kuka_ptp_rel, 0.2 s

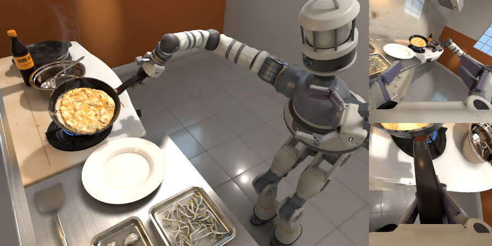R joints 141 68 84 92 69 83 18, 543 -474 94, 54 -32 -78, -4 -93 35, 6. L joints 167 90 83 144 123 28 30, 316 110 270, 50 -86 -7, -78 -48 41, 120. Torso joints 354. Camera 872 426 737, -39 -63 -67, -85 53 0

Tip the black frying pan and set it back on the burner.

R: PTP_REL {A1 0.38, A2 -1.11, A3 -0.97, A4 1.63, A5 -2.80, A6 2.42, A7 0.94}
R: GRIP(0.0)
L: PTP_REL {A1 -0.01, A2 0.02, A3 -0.01, A4 -0.01, A5 0.04, A6 0.00, A7 -0.06}
